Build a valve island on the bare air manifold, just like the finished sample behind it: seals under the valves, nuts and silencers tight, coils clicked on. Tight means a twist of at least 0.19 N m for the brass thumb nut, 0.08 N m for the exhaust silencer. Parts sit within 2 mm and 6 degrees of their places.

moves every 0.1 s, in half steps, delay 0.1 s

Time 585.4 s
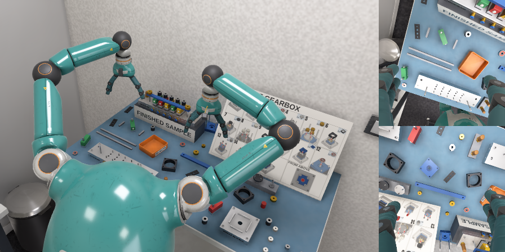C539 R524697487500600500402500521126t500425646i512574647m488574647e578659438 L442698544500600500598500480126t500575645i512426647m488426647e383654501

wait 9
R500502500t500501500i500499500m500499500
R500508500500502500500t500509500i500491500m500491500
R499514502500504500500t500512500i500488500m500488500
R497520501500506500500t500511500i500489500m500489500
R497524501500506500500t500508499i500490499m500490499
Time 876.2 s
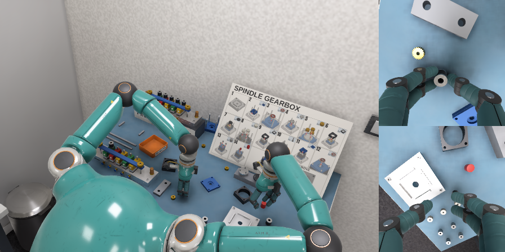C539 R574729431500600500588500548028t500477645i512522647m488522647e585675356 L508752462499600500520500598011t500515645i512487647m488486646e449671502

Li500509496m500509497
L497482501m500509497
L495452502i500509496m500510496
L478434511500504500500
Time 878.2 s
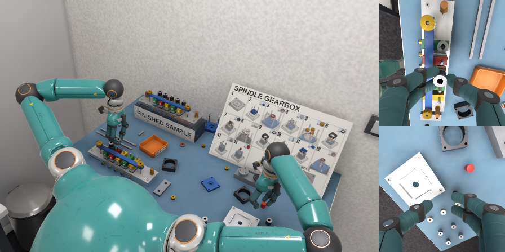C539 R574729431500600500588500548028t500477645i512522647m488522647e585676356 L438727503501600500552500586009t500514645i512488646m488486646e363675497

hold
hold
L502500501
hold
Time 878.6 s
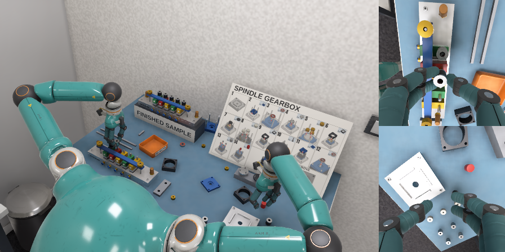C539 R574729431500600500588500548028t500477645i512522647m488522647e585676356 L437730504500600500552500586009t500514645i512488646m488486646e363676496

L500502500
L500506500
L502510501
L501512503
L499512502
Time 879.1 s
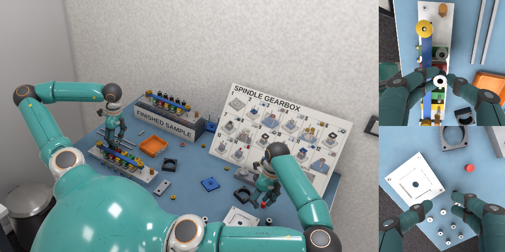C539 R574729431500600500588500548028t500477645i512522647m488522647e585676356 L437731504500600500552500586009t500514645i512488646m488486646e363676496

L500510500
L500510500
L500510500
L500510500
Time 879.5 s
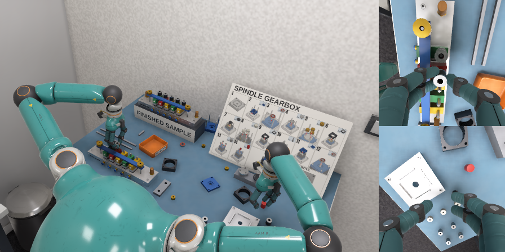C539 R574729431500600500588500548028t500477645i512522647m488522647e585676356 L437733504500600500552500586009t500514645i512488646m488486646e363677497

L500510500
L500510500
L500510500
L500510500
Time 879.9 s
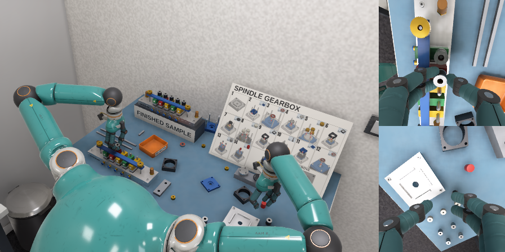C539 R574729431500600500588500548028t500477645i512522647m488522647e585676356 L437735504500600500552500586009t500514645i512488646m488486646e363677497

L500508500
L500500500
hold
hold
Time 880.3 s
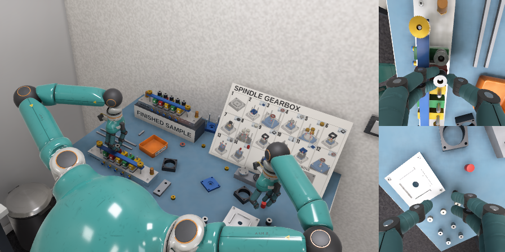C539 R574729431500600500588500548028t500477645i512522647m488522647e585676356 L437736504500600500552500586009t500514645i512488646m488487646e363677497

hold
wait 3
L500506500t500483492i500512495m500514495
L500510500t500479489i500515493m500517493
L500514500
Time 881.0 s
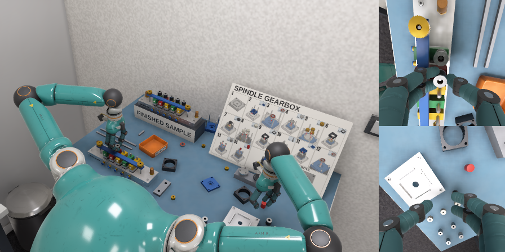C539 R574729430500600500588500548028t500477645i512522647m488522647e585676356 L437736504501600500552500586008t500513644i512488646m488487646e363677497

L500518500i500515494
hold
hold
L500508500499502502500t500477488i500518492m500519492
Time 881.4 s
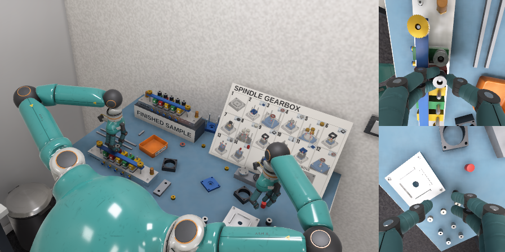C539 R574729430500600500588500548028t500477645i512522647m488522647e585676356 L437737504501600500552499586007t500512644i512489645m488487646e363678497

L500504500t500482491i500514494m500515494
L500504500t500494497i500505498m500505498
Lt500501500i500499500m500499500
Lt500502500i500498500m500498500
L500498500
